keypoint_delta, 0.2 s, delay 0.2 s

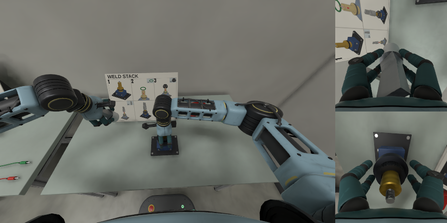R -15 509 270, 1 100 -1, -11 1 99, 77, tips 19 -46 131, 19 46 131, -19 47 131, -19 -47 131. L -259 374 307, 4 90 44, 10 43 -90, 29, tips 19 23 131, 19 -22 131, -19 -22 130, -19 23 131. Base. Camera 607, 0 75 66, 100 0 0

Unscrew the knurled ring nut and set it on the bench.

R501500500424501528573500471t500500500m500500500r500500500 L500499499499493514502506488t498474490i502540476m502538478r502459475 B500500500
